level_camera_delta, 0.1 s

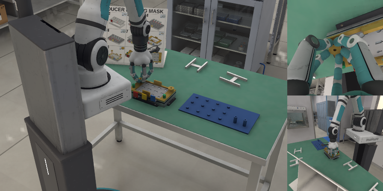R -21 864 1436, 0 100 0, -29 0 -96, 24, tips 0 -20 147, 15 -13 146, 13 15 146, -3 20 146, -21 -3 146. Base. Camera 919, 0 56 83, 100 1 0

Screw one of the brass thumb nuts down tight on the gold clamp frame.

R500486500500500500501t500499499i501501499m500501499r498500499l498499499 B500500500
